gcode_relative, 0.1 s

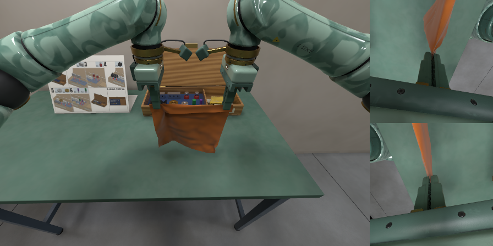R 484 -121 1116, 1 2 -100, 100 1 1, 2. L 488 81 1116, -1 1 -100, -100 0 1, 3. Base. Head 0 43. Camera 164 0 1341, 73 0 -68, 0 -100 0

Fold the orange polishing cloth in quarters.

T1 G91 G1 X-1.1 Y1.2 Z1.3 A-0.3 B0.0 C0.0 S1.1
T2 G91 G1 X-1.0 Y1.3 Z2.3 A0.0 B0.0 C0.0 S1.7
